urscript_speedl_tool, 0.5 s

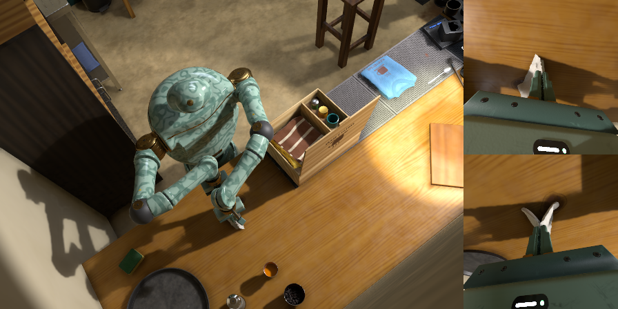R -269 1519 560, 10 98 -18, 89 0 46, 2. L -218 1519 455, 4 100 -8, -89 0 -45, 2. Base. Camera 1650, -13 89 44, 99 15 0

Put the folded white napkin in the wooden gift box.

speedl(in_tool([0.004, 0.036, -0.090, -0.02, -0.02, -0.15]), a=5) # right
rq_move(244) # right
speedl(in_tool([-0.015, -0.052, -0.091, 0.02, 0.04, -0.14]), a=5) # left
rq_move(255) # left
set_base([0.000, 0.000, 0.000])
